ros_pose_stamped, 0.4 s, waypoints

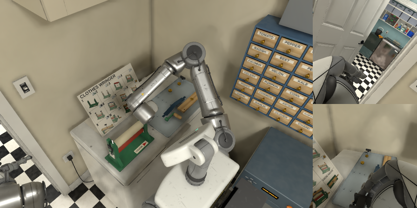R 509 -167 244, 51 5 -86, 6 -100 -1, 23, tips 15 31 134, 25 70 136, 7 70 135, -11 46 60. L 605 422 376, 62 -65 -44, -69 -72 7, 104, tips 9 10 133, 25 -112 135, 6 -113 135, -11 -113 131. Base. Camera -74 335 1124, 47 -49 -73, -71 -70 1
right_pose: {position: {x: 0.5088, y: -0.1667, z: 0.2442}, orientation: {x: -0.963, y: -0.029, z: -0.268, w: 0.015}}
right_gripper: {position: 0.0228}
right_thumb: {thumb_x: 0.0154, thumb_y: 0.0311, thumb_z: 0.1339}
right_index: {index_x: 0.0250, index_y: 0.0699, index_z: 0.1356}
right_middle: {middle_x: 0.0070, middle_y: 0.0702, middle_z: 0.1349}
right_ring: {ring_x: -0.0107, ring_y: 0.0462, ring_z: 0.0601}
left_pose: {position: {x: 0.6054, y: 0.4217, z: 0.3759}, orientation: {x: 0.793, y: -0.301, z: 0.479, w: 0.226}}
left_gripper: {position: 0.1037}
left_thumb: {thumb_x: 0.0088, thumb_y: 0.0099, thumb_z: 0.1331}
left_index: {index_x: 0.0249, index_y: -0.1124, index_z: 0.1349}
left_middle: {middle_x: 0.0065, middle_y: -0.1126, middle_z: 0.1353}
left_ring: {ring_x: -0.0114, ring_y: -0.1132, ring_z: 0.1313}
base: {forward: 0.0000, left: 0.0000, turn_left: 0.000}

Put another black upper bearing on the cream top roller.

right_pose: {position: {x: 0.5081, y: -0.1663, z: 0.2376}, orientation: {x: -0.963, y: -0.023, z: -0.267, w: 0.013}}
right_gripper: {position: 0.0079}
right_thumb: {thumb_x: 0.0174, thumb_y: 0.0681, thumb_z: 0.1179}
right_index: {index_x: 0.0229, index_y: 0.0490, index_z: 0.1283}
right_middle: {middle_x: 0.0054, middle_y: 0.0517, middle_z: 0.1268}
right_ring: {ring_x: -0.0106, ring_y: 0.0463, ring_z: 0.0600}
left_pose: {position: {x: 0.6055, y: 0.4219, z: 0.3757}, orientation: {x: 0.793, y: -0.301, z: 0.479, w: 0.226}}
left_middle: {middle_x: 0.0065, middle_y: -0.1125, middle_z: 0.1353}
base: {forward: 0.0001, left: -0.0001, turn_left: 0.000}
